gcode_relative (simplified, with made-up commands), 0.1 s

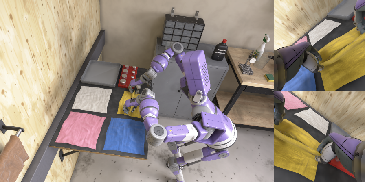R 529 -190 938, 1 0 -100, 100 -5 1, 17, tips 15 31 124, 21 62 125, 4 63 125, -12 63 122. L 540 1 938, 1 1 -100, -100 5 -1, 17, tips 15 -31 124, 21 -63 125, 4 -63 125, -12 -63 122. Base. Camera 508 897 1980, 0 -73 -69, -99 -9 9

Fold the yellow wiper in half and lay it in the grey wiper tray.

T1 G91 G1 X1.4 Y0.0 Z-0.6 A0.0 B0.0 C0.5 S33.8
T2 G91 G1 X0.9 Y0.1 Z-0.9 A-0.1 B0.5 C0.5 S33.6
